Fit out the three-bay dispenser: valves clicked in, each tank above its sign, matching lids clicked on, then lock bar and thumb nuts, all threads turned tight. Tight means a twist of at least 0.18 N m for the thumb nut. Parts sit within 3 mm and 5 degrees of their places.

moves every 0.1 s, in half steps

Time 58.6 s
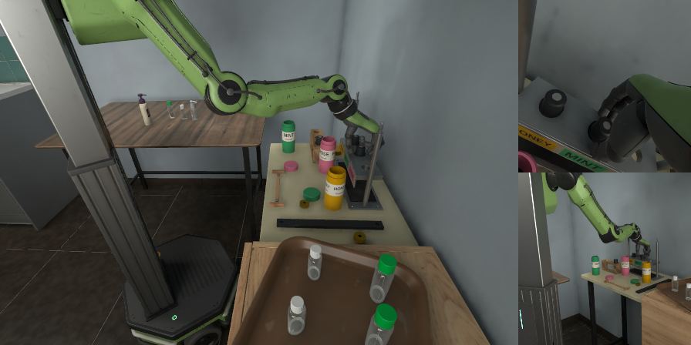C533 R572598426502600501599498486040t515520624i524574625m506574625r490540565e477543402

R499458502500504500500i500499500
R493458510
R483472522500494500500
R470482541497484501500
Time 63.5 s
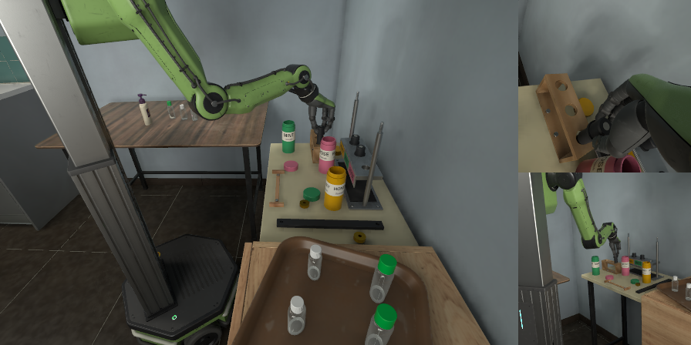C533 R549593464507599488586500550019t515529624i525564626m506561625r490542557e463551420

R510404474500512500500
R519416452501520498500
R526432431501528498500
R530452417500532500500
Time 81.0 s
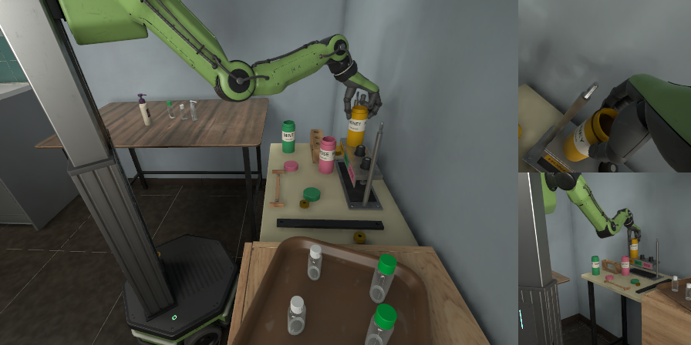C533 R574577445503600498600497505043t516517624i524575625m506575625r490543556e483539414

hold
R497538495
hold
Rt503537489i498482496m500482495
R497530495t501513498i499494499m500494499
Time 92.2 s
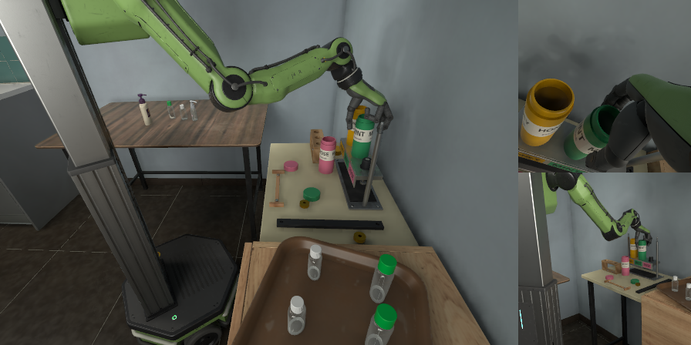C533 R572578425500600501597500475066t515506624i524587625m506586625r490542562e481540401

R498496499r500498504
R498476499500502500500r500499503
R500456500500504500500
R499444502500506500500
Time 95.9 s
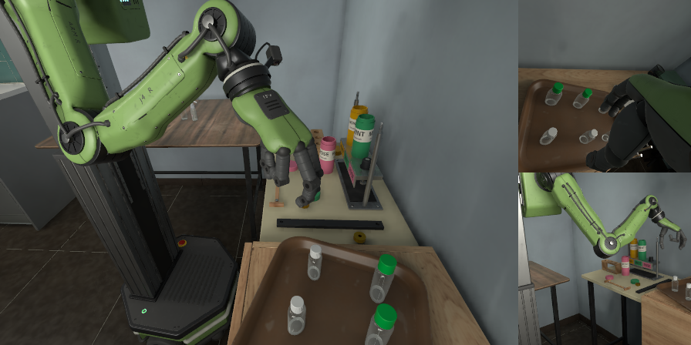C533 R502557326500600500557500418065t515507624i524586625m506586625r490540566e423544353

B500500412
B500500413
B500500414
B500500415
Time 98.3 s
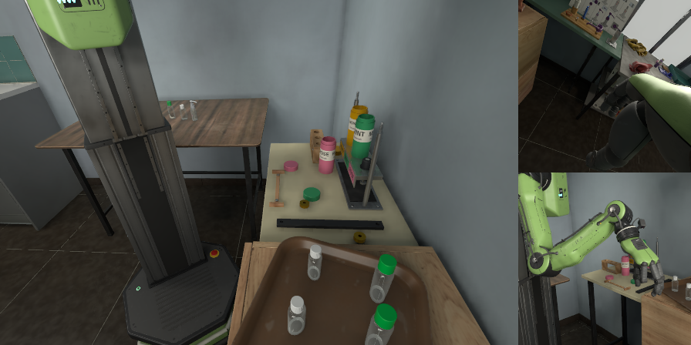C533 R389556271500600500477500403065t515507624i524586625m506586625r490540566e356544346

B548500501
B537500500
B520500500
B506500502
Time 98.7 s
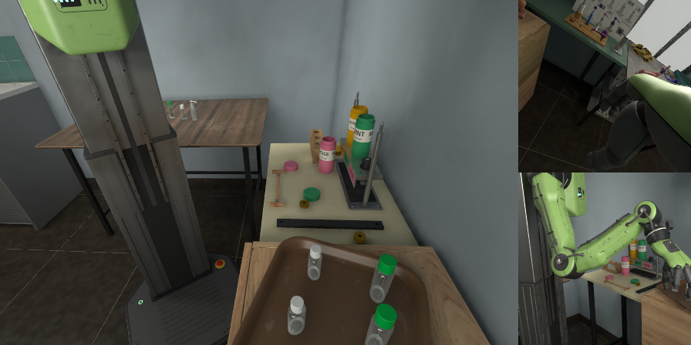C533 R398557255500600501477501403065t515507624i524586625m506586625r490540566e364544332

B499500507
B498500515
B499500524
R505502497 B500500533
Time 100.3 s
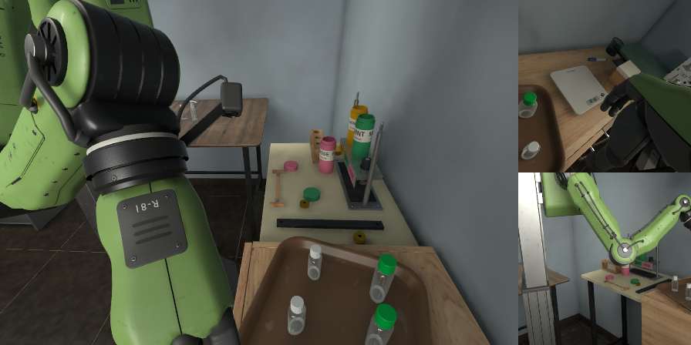C533 R490556279500600500538500408065t515507624i524586625m506586625r490540566e419544323

R501500503 B500500587
B500500587
B500500585
B500500583
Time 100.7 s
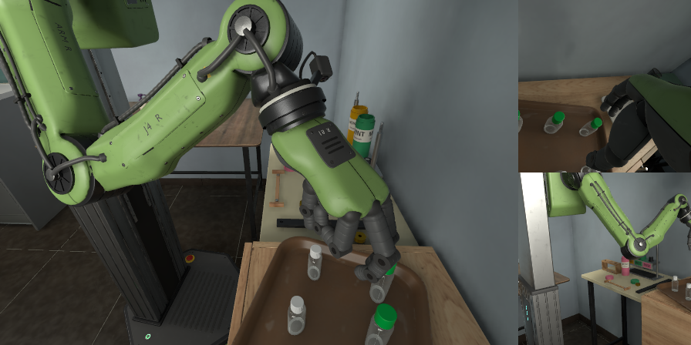C533 R521556305500600500560500420065t515507624i524586625m506586625r490540566e441544329

B500500580
B500500577
B500500573
B500500568
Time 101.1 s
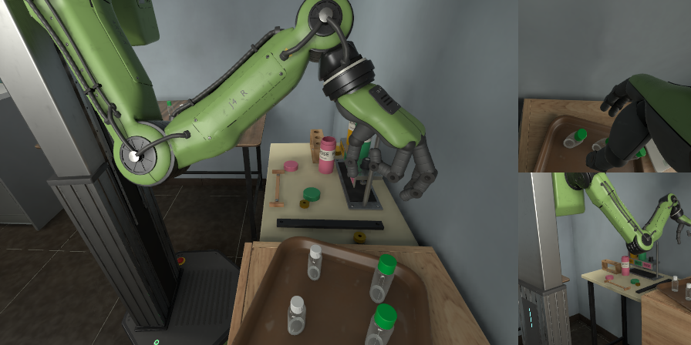C533 R542556333500600500577500436065t515507624i524586625m506586625r490540566e459544339

R498500499 B500500563
B500500556
B500500550
B500500543
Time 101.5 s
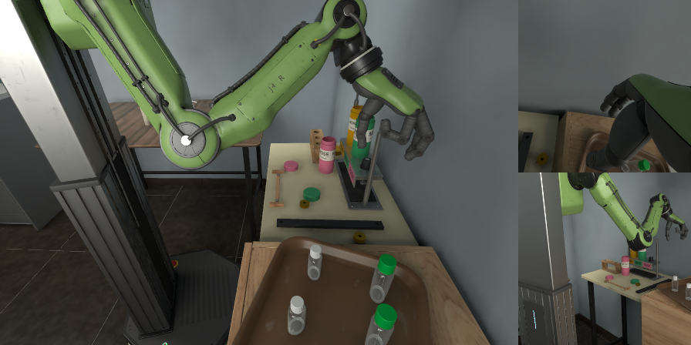C533 R554557357500600500586500450065t515507624i524586625m506586625r490540566e471544348

B500500536
B500500528
R501500498 B500500520
B500500513
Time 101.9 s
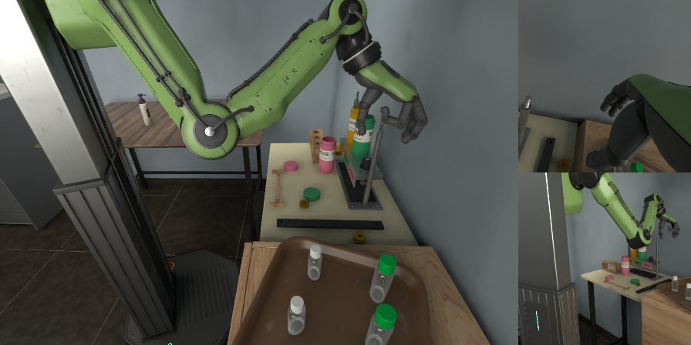C533 R558557370500600500590500457065t515507624i524586625m506586625r490540566e477544354

R499500497
R498498499500500500500
hold
hold
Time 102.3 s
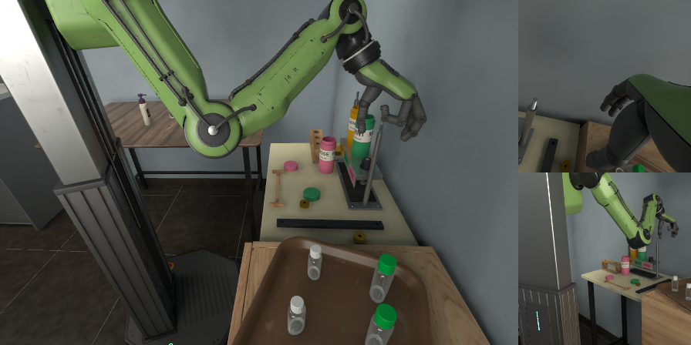C533 R559556371500600500591500458065t515507624i524586625m506586625r490540566e477544355

hold
hold
R500508500e500508500
R500520500e500520500
R500534500e500534500
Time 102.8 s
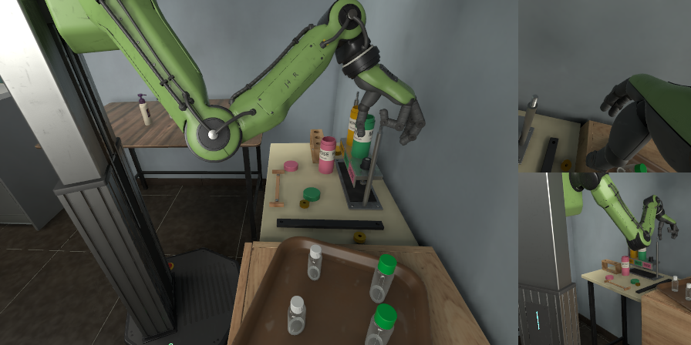C533 R558559371500600500591500458065t515507624i524586625m506586625r490540566e477546355

R500544500e498542499
R500554500e496546499
R500552500e496546499
R499546502e498544499
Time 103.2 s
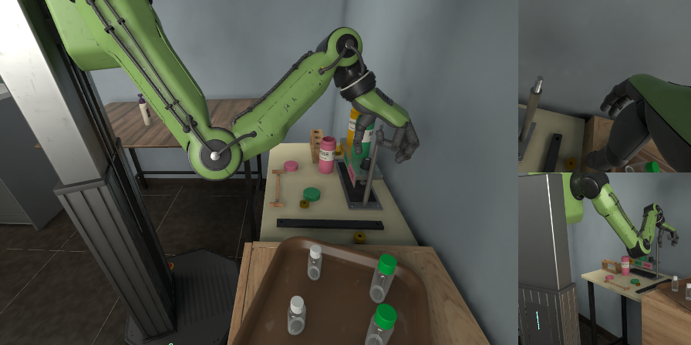C533 R559570371500600500591500458065t515507624i524586625m506586625r490540566e476555354

R499542502e500542500
R499542502e500542500
R500542500e500542500
R500542500e500542500
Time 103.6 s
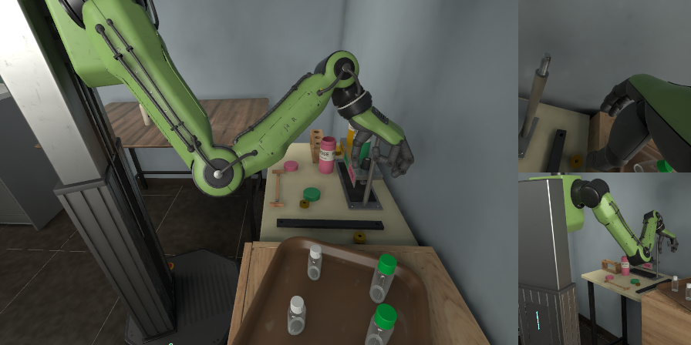C533 R559579371500600500591500458065t515507624i524586625m506586625r490540566e476564355

R500540500e500542500
R500540500e502542501
R500542500e500542500
R500540500e500542500
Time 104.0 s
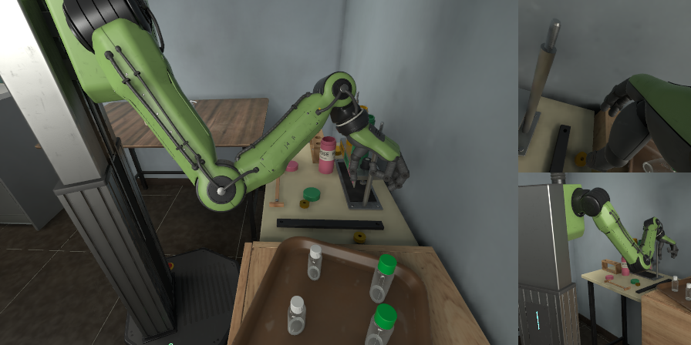C533 R559588371500600500591500458065t515507624i524586625m506586625r490540566e476573354

R499540502e500542500
R499536502e502542501
R499528502e506538502
R500514500e504522499
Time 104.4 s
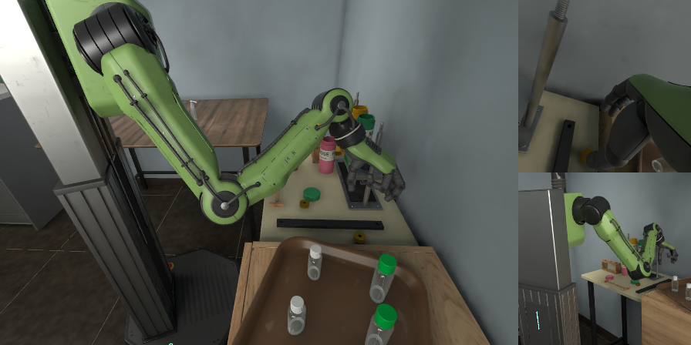C533 R558595371500600500591500458065t515507624i524586625m506586625r490540566e477582355

hold
hold
hold
hold
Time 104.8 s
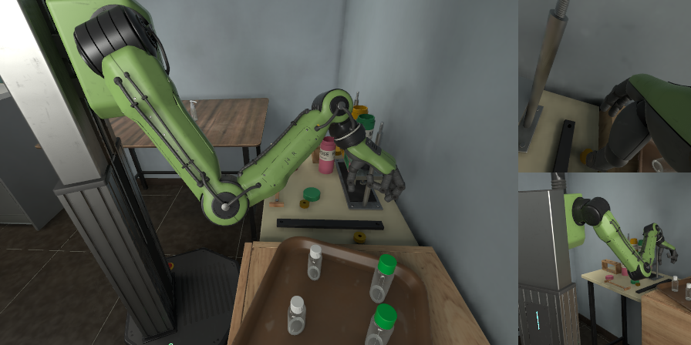C533 R558595371500600500591500458065t515507624i524586625m506586625r490540566e477582355

R488496519500492500500
R475488538500484500500
R465484558500474500500
R464484568500468500500
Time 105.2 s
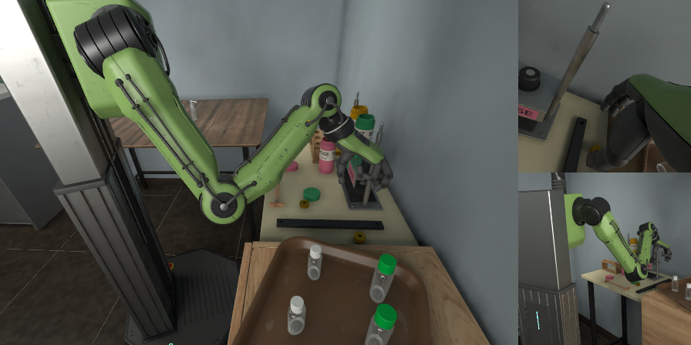C533 R553592380500600500596500471065t515507624i524586625m506586625r490540566e475584358

R465486571500466500500
R470488570500466500500
R474488571500466500500
R477490573502466501500
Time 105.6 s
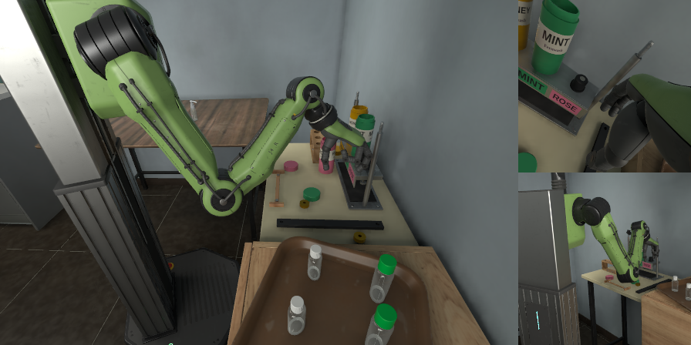C533 R547589394501600500600499495065t515507624i524586625m506586625r490540566e473588368

R480490571501468503500
R482490570499466502500
R486492571500466500500
R489492574500466500500
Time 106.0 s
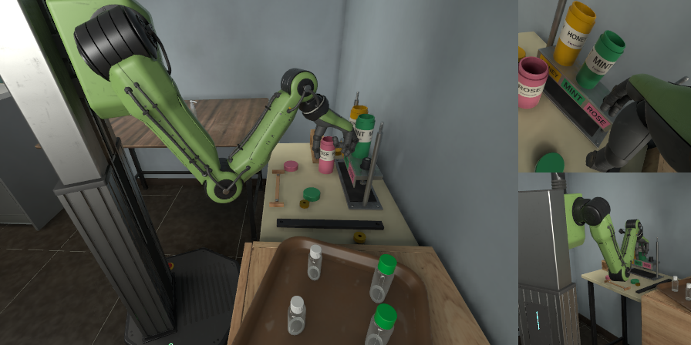C533 R544588409500600500598500520065t515507624i524586625m506586625r490540566e472589382

R493494575502466501500
R497494577500466500500
R502496580500466500500
R507496584502466501500
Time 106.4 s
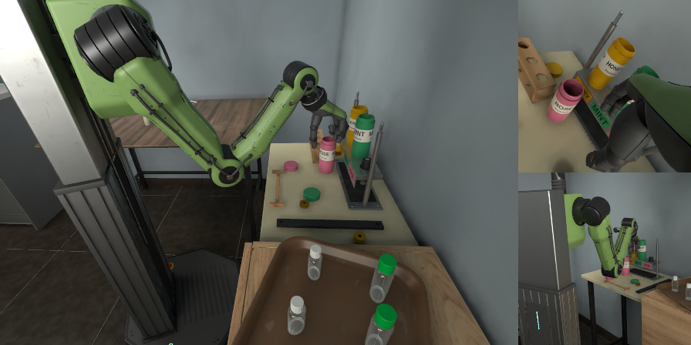C533 R544586425500600500590500543065t515507624i524586625m506586625r490540566e472587395

R518500589502468501500
R528500592500470500500
R535504584500476500500
R534506565501484498500
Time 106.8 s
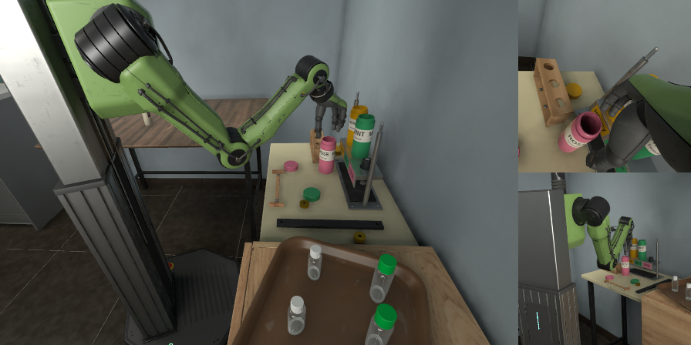C533 R550587442500600499580501560065t515507624i524586625m506586625r490540566e476581408

R522504536
R508500513
R499500502
hold
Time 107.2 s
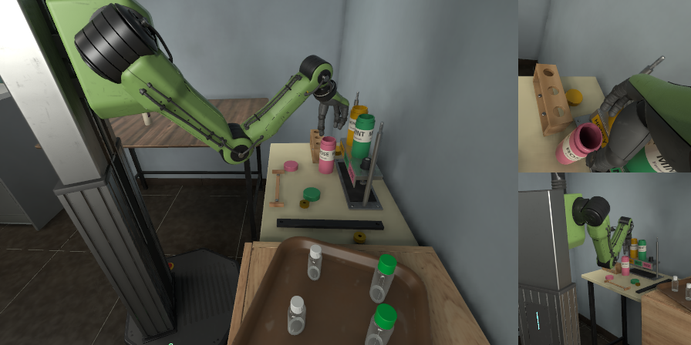C533 R552587445500600500579500562065t515507624i524586625m506586625r490540566e478579410

R498500499500500500500
R500500500
R497488501
R496466501500498500500
R489448488500500500500
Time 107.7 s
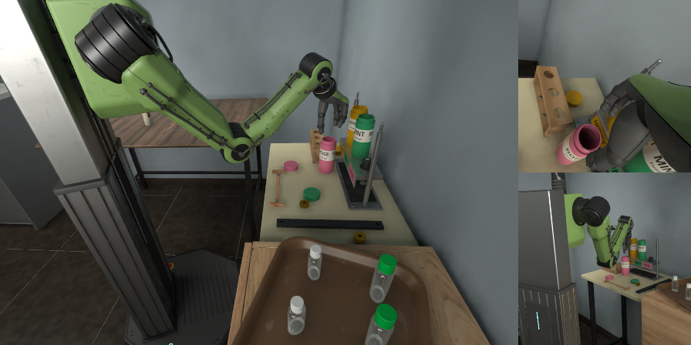C533 R552584445500600500578500562065t515507624i524586625m506586625r490540566e479578411

R481442467500508500500
R478450449500514500500
R482460442500518500500
R490476453499514502500
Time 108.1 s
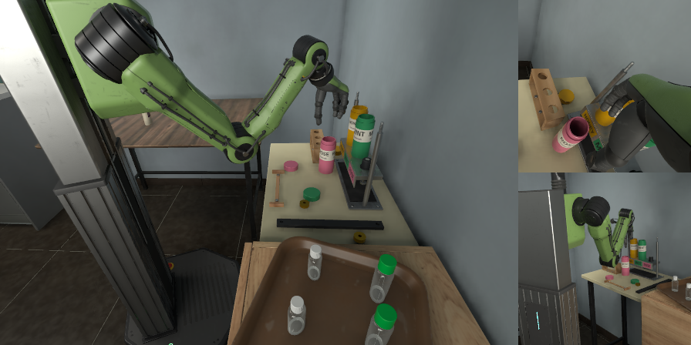C533 R548574436501600501583499556065t515507624i524586625m506586625r490540566e481578408

R494490477
hold
R500500500500500500500
hold
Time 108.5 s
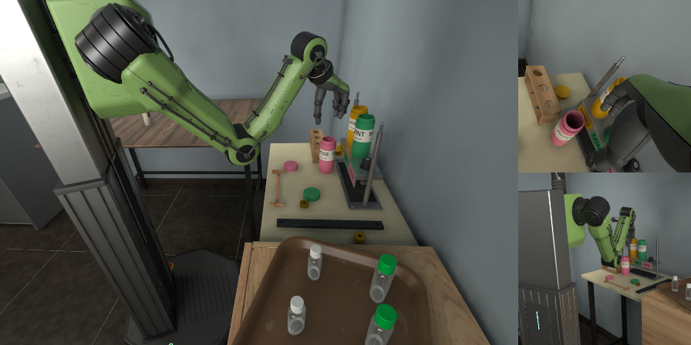C533 R547572434500600500585500553065t515507624i524586625m506586625r490540566e482578406

hold
B500500505
B500500516
B500500528
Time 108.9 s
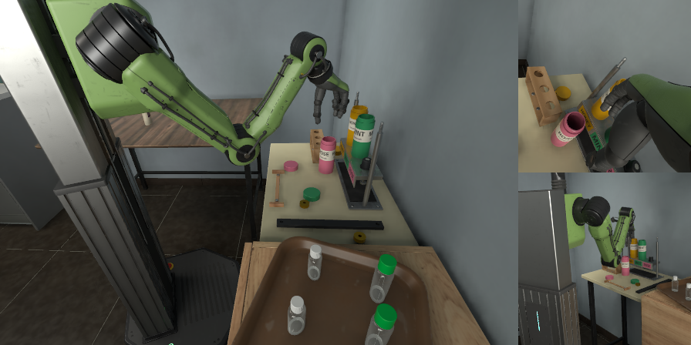C533 R547572436500600500584500554065t515507624i524586625m506586625r490540566e482578407

R501500504 B500500529
B500500518
R501500498
hold
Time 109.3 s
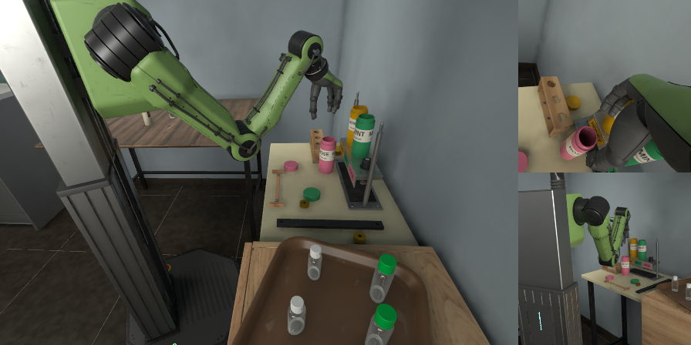C533 R545572444500600500581500559065t515507624i524586625m506586625r490540566e482578412

hold
hold
hold
R506514502500502500500
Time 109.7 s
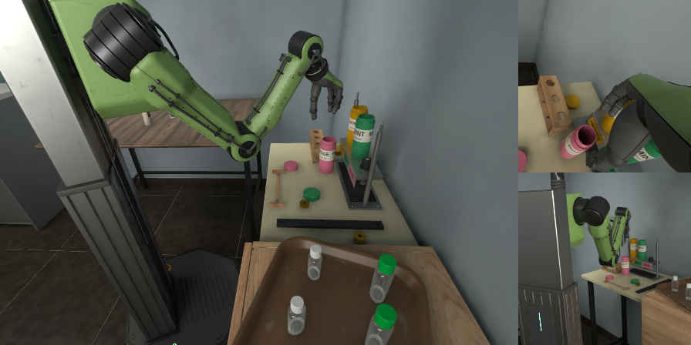C533 R545572443500600500581500559065t515507624i524586625m506586625r490540566e482578411

R513530504
R521548507500502500500
R527556508500504500500
R525554508
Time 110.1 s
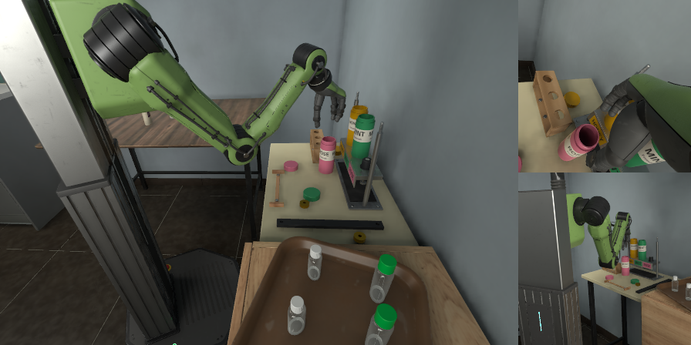C533 R549581445500600500582500557065t515507624i524586625m506586625r490540566e480580409

R519544506500502500500
R510524503
R504508499
R502500501
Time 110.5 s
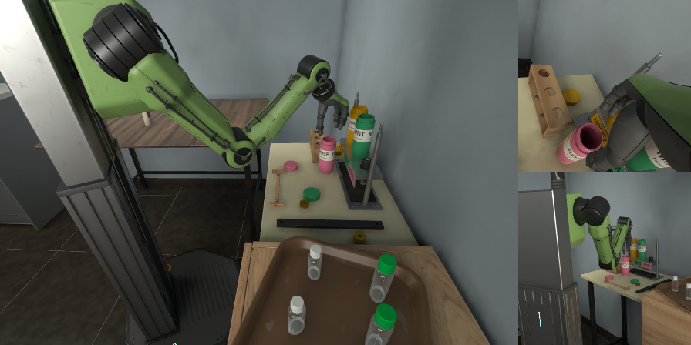C533 R552587445500600500583500556065t515507624i524586625m506586625r490540566e479581408

hold
R499502502t500502500
R500522500t500507500i500498500m500497500
R499546497500502500500t500502500m500498500
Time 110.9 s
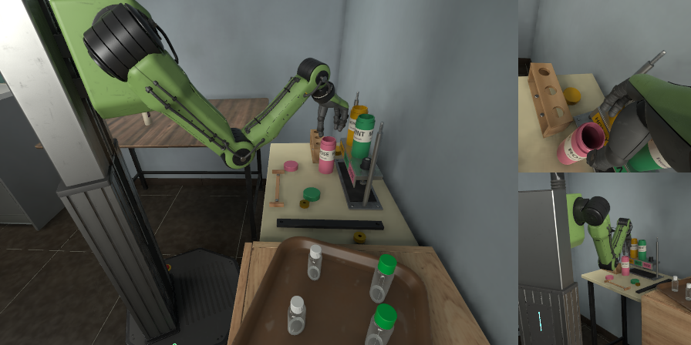C533 R552590446500600500583500556060t515511624i524585625m506585625r490540566e479581408

R499558497t500507500i500497500m500496500
R500556500t500498500i500499500m500500499
R500542500500502500500m500501500
R500528500
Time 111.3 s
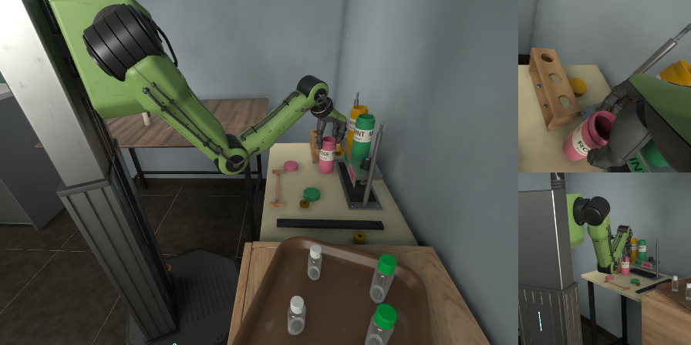C533 R552600445500600500584500555059t515510624i524584625m506584625r490540566e474585406

R500514500
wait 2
Rt500505500i500496500m500496500
Rt500506500i500495500m500495500
Ri500495500m500495500
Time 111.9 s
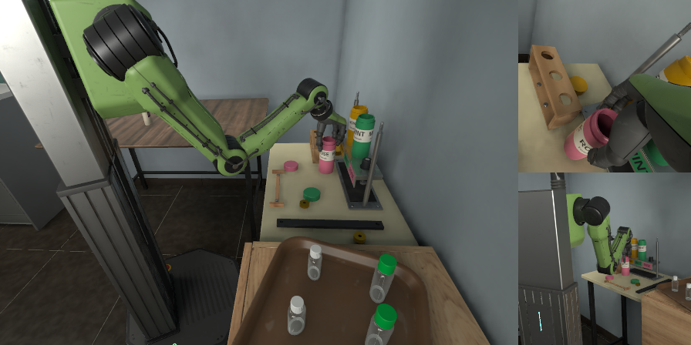C533 R552602445500600500584500555054t515513624i524581625m506582625r490540566e473585406

Rt500504500i500495500m500495500
Rt500504500i500495500m500495500
Ri500500499m500495500
Rt500499500i500501500m500498500
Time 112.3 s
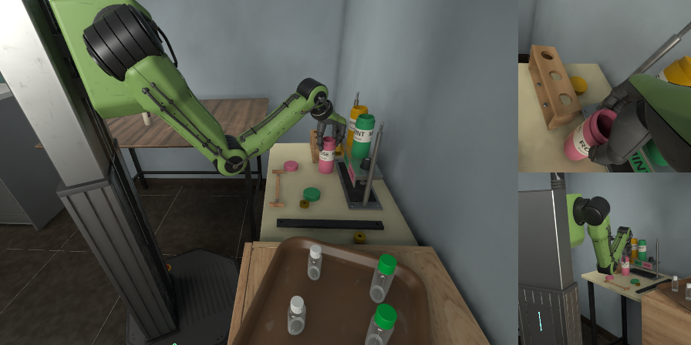C533 R552601445500600500584500555047t515515624i524578625m506576626r490540566e473585406

Rt500506500i500496500m500498499
Rt501513498i499492499m500494498r500500497
Rt501519497i499490499m500492498
Rr500500497
Rt501518497i499490499m500491498r500500497
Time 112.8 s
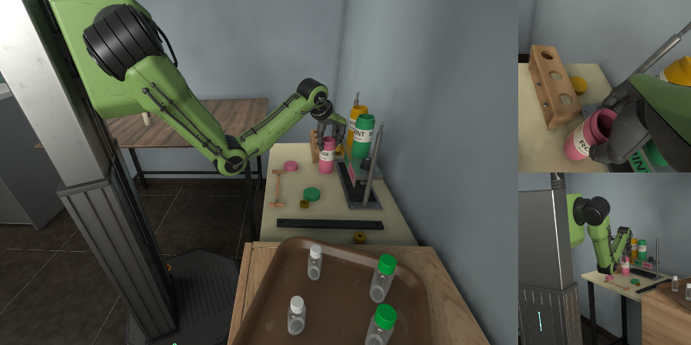C533 R552602445500600500584500555045t515517624i524577626m506576625r490540563e473585406

hold
Rr500500497
hold
Rr500501497
hold
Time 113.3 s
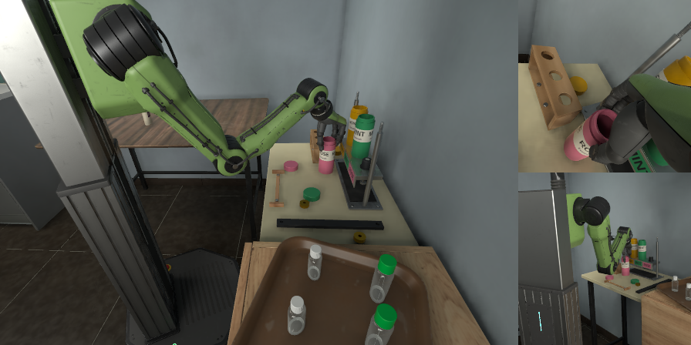C533 R552601445500600500584500555045t515516624i524576626m506575625r490541559e473585406

hold
R499500502t502518497r500501498
hold
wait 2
R499488497
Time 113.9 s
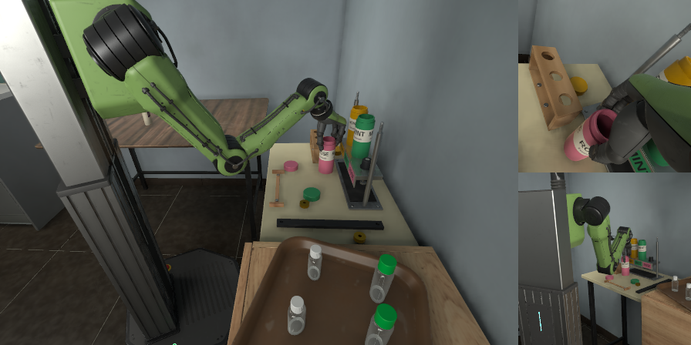C533 R552601446500600500584500555045t515516624i524576626m506575625r490542556e473585406

R494474492
R483462474501506498500
R471456453500512500500
R468448434500518500500
